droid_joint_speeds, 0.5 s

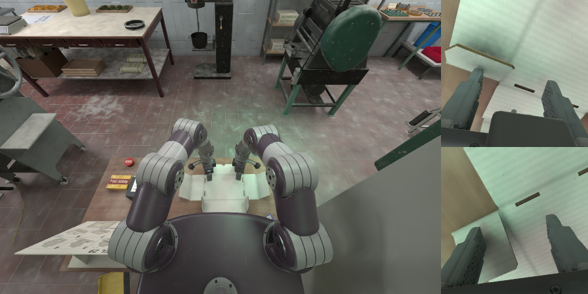R joints -11 54 46 58 -1 26 -63, 453 -113 42, -6 -2 -100, -97 26 6, 70. L joints -17 64 24 75 0 21 -59, 447 74 43, -6 2 -100, -96 -26 6, 70. Torso joints 888. Base. Head 0 54. Camera 16 0 914, 58 0 -81, 0 -100 0

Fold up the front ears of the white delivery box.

[-0.04, 0.16, -0.04, -0.11, 0.00, -0.01, -0.18, 0.26, -0.04, 0.15, -0.02, -0.13, -0.01, 0.01, -0.18, 0.26, 0.000, 0.000, 0.000, 0.000, 0.00, 0.00]
